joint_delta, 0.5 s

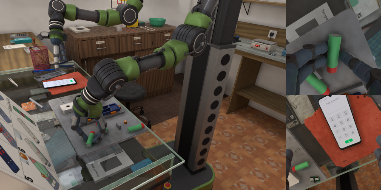R joints 1 29 71 39 -87 108, 672 -162 134, 3 1 -100, -29 -96 -2, 126, tips 0 -75 146, 12 74 147, -12 74 147. L joints 14 23 64 30 -58 130, 653 311 27, 0 0 -100, 89 -45 0, 17, tips 0 18 145, 12 -17 146, -12 -17 146. Torso joints 838. Base. Camera 762 871 488, -41 -78 -47, -89 45 5

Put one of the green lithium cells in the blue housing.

L500500500500500500483t500485494i500512496m500512496 B500500500
